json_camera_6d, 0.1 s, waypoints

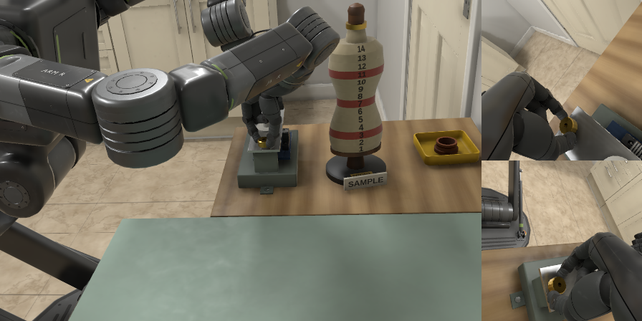R 42 -39 938, 10 87 48, -65 -30 69, 7, tips 16 32 124, 16 65 124, 6 44 65, -9 41 57, -21 40 52. L 58 -118 1074, 11 87 49, -48 47 -74, 7, tips 15 -31 124, 15 -63 126, 7 -44 64, -9 -40 57, -21 -41 52. Base. Camera 518, -10 -87 -48
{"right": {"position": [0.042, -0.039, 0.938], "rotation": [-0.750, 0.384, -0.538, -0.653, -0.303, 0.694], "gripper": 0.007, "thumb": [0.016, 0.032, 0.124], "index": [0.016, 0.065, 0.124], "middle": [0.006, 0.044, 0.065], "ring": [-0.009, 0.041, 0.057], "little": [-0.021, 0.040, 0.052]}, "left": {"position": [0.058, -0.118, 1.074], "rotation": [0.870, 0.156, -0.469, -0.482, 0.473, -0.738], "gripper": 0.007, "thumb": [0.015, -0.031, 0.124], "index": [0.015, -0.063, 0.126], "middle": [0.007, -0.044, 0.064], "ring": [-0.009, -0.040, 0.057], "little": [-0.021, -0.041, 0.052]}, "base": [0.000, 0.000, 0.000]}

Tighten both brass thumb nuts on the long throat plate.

{"right": {"position": [0.042, -0.040, 0.938], "rotation": [-0.969, 0.194, -0.150, -0.224, -0.449, 0.865], "gripper": 0.000, "thumb": [0.017, 0.045, 0.120], "index": [0.017, 0.055, 0.122], "middle": [0.006, 0.045, 0.063], "ring": [-0.010, 0.041, 0.057], "little": [-0.021, 0.041, 0.051]}, "left": {"position": [0.058, -0.118, 1.074], "rotation": [0.548, 0.356, -0.757, -0.830, 0.347, -0.437], "gripper": 0.000, "thumb": [0.016, -0.045, 0.120], "index": [0.017, -0.048, 0.121], "middle": [0.007, -0.045, 0.063], "ring": [-0.010, -0.043, 0.056], "little": [-0.021, -0.041, 0.053]}, "base": [0.000, 0.000, 0.001]}
